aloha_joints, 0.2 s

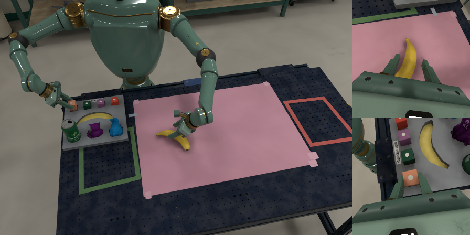R joints 78 61 -82 98 -88 85 -102, 442 -227 53, -17 59 -79, 96 27 0, 35. L joints 89 42 -99 48 -76 101 -137, 562 301 47, -15 -63 -76, -97 23 0, 58. Torso joints 336. Base. Camera 1405 399 1170, -63 -6 -77, -9 100 -1
[1.559, 0.733, -1.731, 0.833, -1.325, 1.767, -2.383, 0.53, 1.355, 1.061, -1.425, 1.713, -1.533, 1.478, -1.776, 0.32, 0.336, 0.000, 0.000, 0.000]

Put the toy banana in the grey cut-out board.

[1.530, 0.721, -1.722, 0.828, -1.318, 1.736, -2.377, 0.53, 1.335, 1.054, -1.429, 1.702, -1.535, 1.458, -1.783, 0.23, 0.336, 0.000, 0.000, 0.000]
